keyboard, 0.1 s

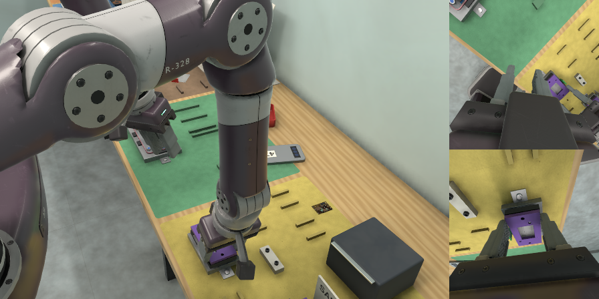R -6 632 536, -15 93 33, -90 0 -43, 54. L -120 527 707, 29 95 14, 85 -18 -50, 33. Base. Camera 674, 0 60 80, 100 0 0

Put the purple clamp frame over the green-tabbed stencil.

R> f2 x10
